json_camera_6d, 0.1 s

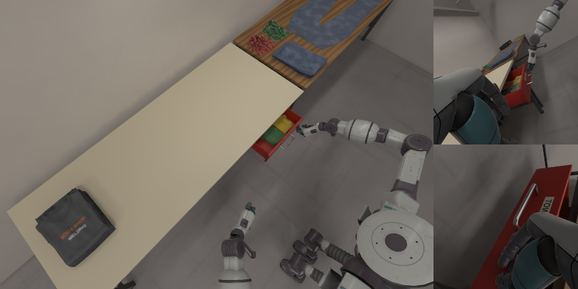R 663 -132 1717, -19 -37 91, -83 55 5, 10, tips 22 43 153, 30 73 154, 5 74 155. L 166 383 1197, 13 9 99, -39 92 -4, 44, tips 21 -25 153, 30 -90 154, 6 -90 154. Base. Camera 2178, 2 -43 -90
{"right": {"position": [0.663, -0.132, 1.717], "rotation": [0.519, 0.747, 0.415, -0.834, 0.549, 0.055], "gripper": 0.010, "thumb": [0.022, 0.043, 0.153], "index": [0.030, 0.073, 0.154], "middle": [0.005, 0.074, 0.155]}, "left": {"position": [0.166, 0.383, 1.197], "rotation": [0.913, 0.377, -0.156, -0.387, 0.921, -0.035], "gripper": 0.044, "thumb": [0.021, -0.025, 0.153], "index": [0.030, -0.090, 0.154], "middle": [0.006, -0.090, 0.154]}, "base": [0.000, 0.000, 0.000]}

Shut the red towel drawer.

{"right": {"position": [0.647, -0.145, 1.721], "rotation": [0.518, 0.746, 0.418, -0.834, 0.548, 0.056], "gripper": 0.012, "thumb": [0.022, 0.042, 0.153], "index": [0.030, 0.074, 0.155], "middle": [0.006, 0.076, 0.156]}, "left": {"position": [0.166, 0.383, 1.197], "rotation": [0.913, 0.377, -0.156, -0.387, 0.921, -0.035], "gripper": 0.044, "thumb": [0.022, -0.025, 0.153], "index": [0.030, -0.090, 0.154], "middle": [0.006, -0.090, 0.154]}, "base": [0.000, 0.000, 0.000]}
